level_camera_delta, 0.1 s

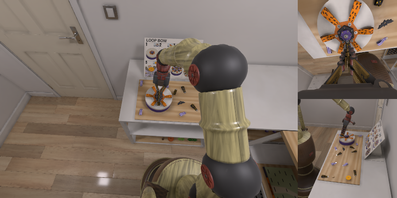R 65 727 432, -6 95 -31, 98 0 -19, 0. Base. Camera 849, 0 86 50, 100 0 0

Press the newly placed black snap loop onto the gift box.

R500508504486506504500 B500500500
